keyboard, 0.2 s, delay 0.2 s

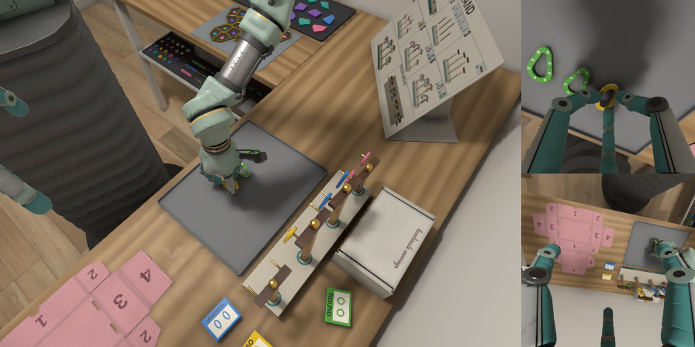R -290 254 167, 0 100 0, 87 0 50, 142, tips 0 -82 147, 71 41 147, -71 41 147. L -105 658 377, 1 100 -1, 37 -1 -93, 26, tips 0 21 146, 18 -10 146, -18 -10 146. Base. Camera 690, -3 86 52, 100 3 0

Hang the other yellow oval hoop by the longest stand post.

L> d19 r18 s18 k4 l6 x15
